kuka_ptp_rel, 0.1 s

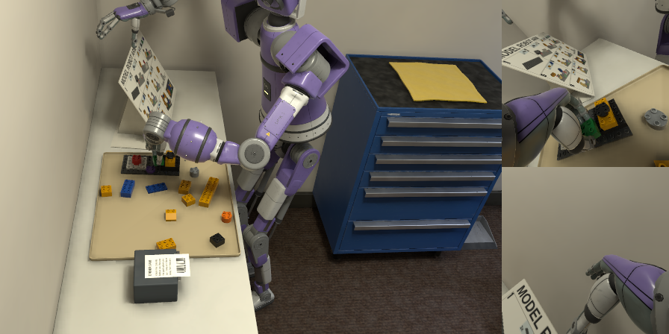R joints 0 113 18 132 47 -46 79, 476 -274 1206, 39 0 -92, 92 0 39, 96, tips 15 -12 123, 21 106 124, 4 106 125, -13 107 122. L joints 57 21 -44 84 75 -86 -61, 445 26 925, 0 0 -100, 21 98 0, 27, tips 15 -25 124, 23 -68 125, 7 -67 125, -10 -42 56. Torso joints 509. Base. Camera 905 1318 1990, -42 -66 -62, -88 46 11

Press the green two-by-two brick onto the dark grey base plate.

L: PTP_REL {A1 1.35, A2 -3.03, A3 -1.66, A4 -3.10, A5 -0.06, A6 -0.61, A7 -2.81}
L: GRIP(12.0)
